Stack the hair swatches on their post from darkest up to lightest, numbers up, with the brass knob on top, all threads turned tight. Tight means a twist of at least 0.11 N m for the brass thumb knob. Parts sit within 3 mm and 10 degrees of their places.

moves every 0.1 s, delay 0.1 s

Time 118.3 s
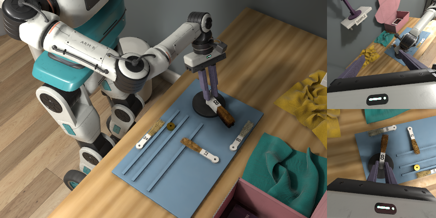C552 R538747457520593468415500448022e477679421 L552666509532560426405521476128e516687600

R500500500500500500512
hold
hold
hold
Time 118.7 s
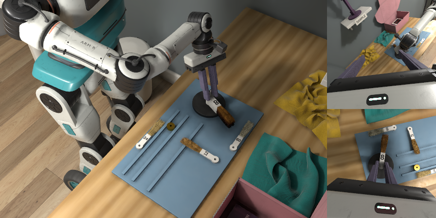C552 R538747457520593468415500448032e477679421 L552666509532560426405521476128e516687600

hold
hold
R500494499
R500483496
R501475485500498500500
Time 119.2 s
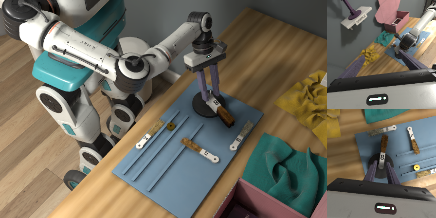C552 R538745457520593468415500448034e477677420 L552666509532560426405521476128e516687600

R501474469500496500500
R501480455501494501500
R502491448501490501500
R502502444501487501500
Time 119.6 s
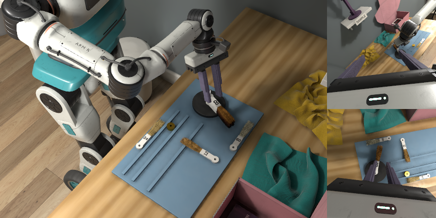C552 R539735439522593471420500439034e471672405 L552666509532560426405521476128e516687600

R502508444501487501500
R502513445501487501500
R502519447501487501500
R501522452501488501500
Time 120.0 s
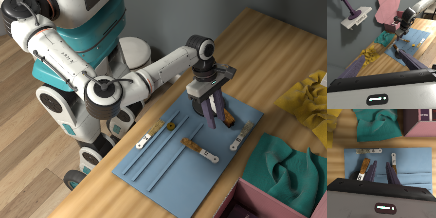C552 R540741415526594478434500425034e458672390 L552666509532560426405521476128e516687600

R501523460501490501500
R501519473500493501500
R500514486
R500508495
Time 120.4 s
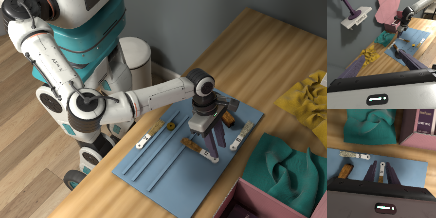C552 R540748403527595481442500418034e453674387 L552666509532560426405521476128e516687600

hold
hold
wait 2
R500500500
hold
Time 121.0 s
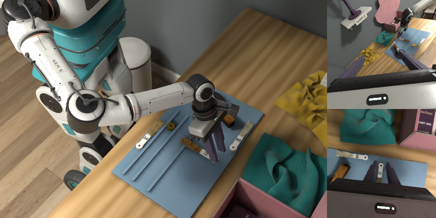C552 R540750402527594481442500418034e453675387 L552666509532560426405521476128e516687600

hold
R500507500
R500514500
R500516500
R500513500
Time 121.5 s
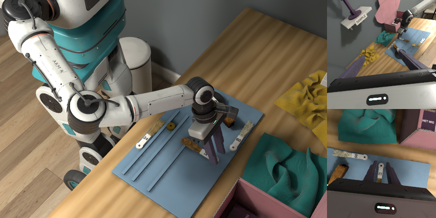C552 R540754402527594481442500418034e453677388 L552666509532560426405521476128e516687600

R500509500
R500506500
R500503500
hold
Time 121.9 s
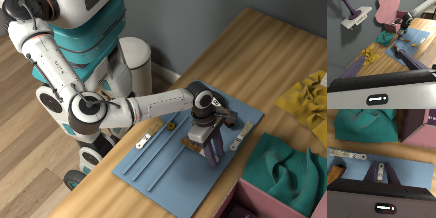C552 R540757402527594481442500418034e453678388 L552666509532560426405521476128e516687600

hold
R500500500500499500466
hold
hold
hold
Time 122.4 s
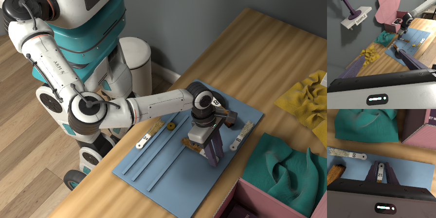C552 R540757402527594481443500418022e453678388 L552666509532560426405521476128e516687600

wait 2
R500498501
R500488505500498500500
R501478511500492500500
R501477518500480499500
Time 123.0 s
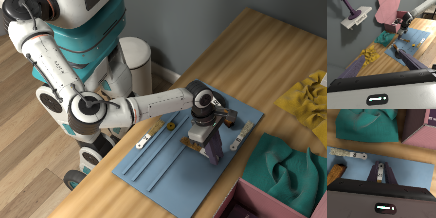C552 R540752404528594482447500415022e453676387 L552666509532560426405521476128e516687600

R501481523500469499500e493486490
R501485526500463500500
R502487527500461500500
R501489528501461499500
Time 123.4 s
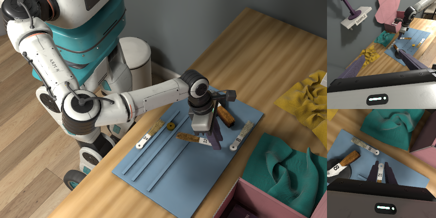C552 R540746414534594496489499401022e451671384 L552666509532560426405521476128e516687600

R500489527501461499500
R499490527501461499500
R499491528500460499500
R499491528500460499500
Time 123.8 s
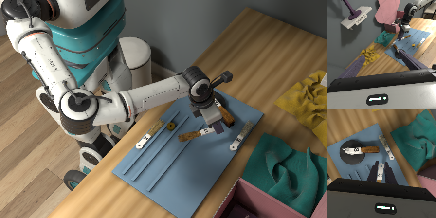C552 R540741427530593519553500415022e452670384 L552666509532560426405521476128e516687600

R498490527501461499500
R497491526501461500500
R497491526501461500500
R496492526501461499500
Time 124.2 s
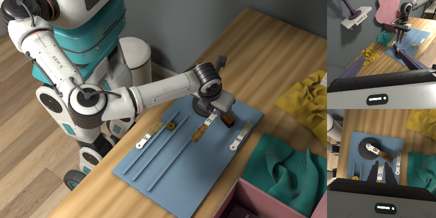C552 R539737439515593534591501459022e459670390 L552666509532560426405521476128e516687600

R496492526501461499500
R496493525500461500500
R496495525500461500500
R496497525501462500500
